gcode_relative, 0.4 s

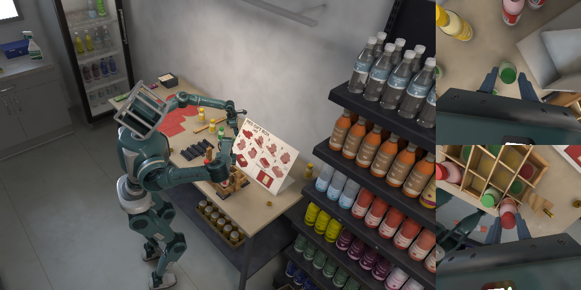R 438 -140 1015, 0 0 -100, 90 -44 0, 29. L 671 226 963, 25 -11 -96, -42 -91 0, 44. Base. Camera -105 -1332 2331, 29 70 -65, 93 -36 3

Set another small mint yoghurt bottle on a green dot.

T1 G91 G1 X-0.7 Y-0.3 Z-42.4 A0.0 B0.0 C0.0 S26.1
T2 G91 G1 X0.0 Y0.0 Z0.0 A0.0 B0.0 C0.0 S25.4
